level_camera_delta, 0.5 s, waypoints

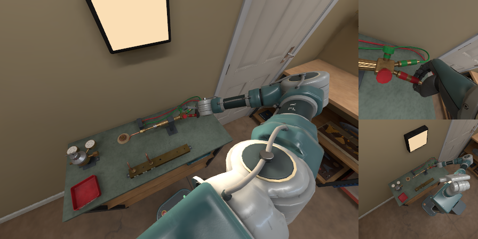R 119 626 473, 1 100 0, 6 0 100, 12, tips 14 35 124, 24 61 126, 7 61 126, -10 43 56, -22 42 51. Base. Head -35 55. Camera 751, 0 82 57, 100 0 0

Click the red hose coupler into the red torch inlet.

R507456498500500500506t500496500i500503500m499504500r500500500l501500500 B500500500
